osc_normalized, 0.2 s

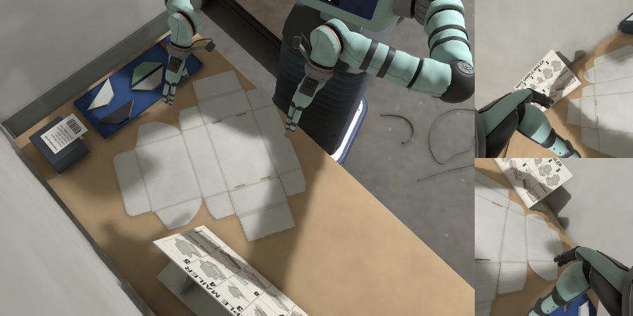R 480 -330 924, 0 0 -100, 100 0 0, 81, tips 13 -10 103, 18 89 104, 3 90 105. L 491 37 1107, 0 0 -100, -100 0 0, 81, tips 13 10 103, 18 -89 104, 3 -90 105. Base. Camera 1101 170 2194, -36 -18 -92, -45 89 1

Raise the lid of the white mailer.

[0.002, 0.001, -0.001, 0.000, 0.000, 0.000, -1.00, 0.000, 0.000, 0.000, 0.000, 0.000, 0.000, 0.000, 0.000, 0.000, 0.004, 0.002, -0.002, 0.000, 0.000, 0.000, -1.00, 0.000, 0.000, 0.000, 0.000, 0.000, 0.000, 0.000, 0.000, 0.000, -0.005, 0.038, -0.039]
